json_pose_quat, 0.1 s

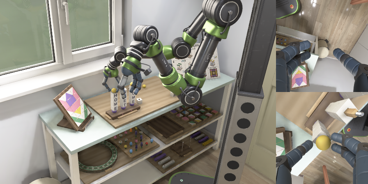R 629 -46 209, -12 -2 -99, -98 -17 12, 34, tips 0 -26 145, 12 25 146, -12 25 146. L 386 450 498, 6 4 -100, 39 92 6, 43, tips 0 30 146, 12 -30 146, -12 -29 146. Base. Camera 104 1421 1075, 21 -84 -49, -96 -26 3
{"right": {"position": [0.629, -0.046, 0.209], "rotation": [0.047, 0.764, -0.642, -0.039], "gripper": 0.034, "thumb": [0.000, -0.026, 0.145], "index": [0.012, 0.025, 0.146], "middle": [-0.012, 0.025, 0.146]}, "left": {"position": [0.386, 0.450, 0.498], "rotation": [0.023, 0.199, 0.979, 0.026], "gripper": 0.043, "thumb": [0.000, 0.030, 0.146], "index": [0.012, -0.030, 0.146], "middle": [-0.012, -0.029, 0.146]}, "base": [0.000, 0.000, 0.000]}

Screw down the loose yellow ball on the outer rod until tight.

{"right": {"rotation": [0.047, 0.751, -0.657, -0.040], "gripper": 0.029, "thumb": [0.000, -0.022, 0.145], "index": [0.012, 0.022, 0.146], "middle": [-0.012, 0.021, 0.146]}, "left": {"rotation": [0.023, 0.199, 0.979, 0.027], "index": [0.012, -0.029, 0.146], "middle": [-0.012, -0.028, 0.146]}}
